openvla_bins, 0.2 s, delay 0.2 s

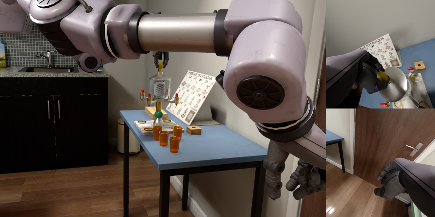R 180 117 442, -8 88 46, 94 -8 33, 19, tips 14 30 125, 22 64 125, 5 63 125, -11 40 66, -27 38 60. L -12 -216 1498, -4 98 22, -72 12 -68, 23, tips 15 -26 124, 22 -64 125, 5 -64 125, -11 -40 61, -27 -38 55. Base. Camera 440, 3 -98 -21

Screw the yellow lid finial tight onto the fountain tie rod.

128 128 128 128 128 128 50 128 128 128 128 128 128 128 128 128 128 128 128 128 128 128 128 128 128 125 210 146 21 128 128 128 128 128 128 128 128 128 128 128 127 128 128 127 128 128 128
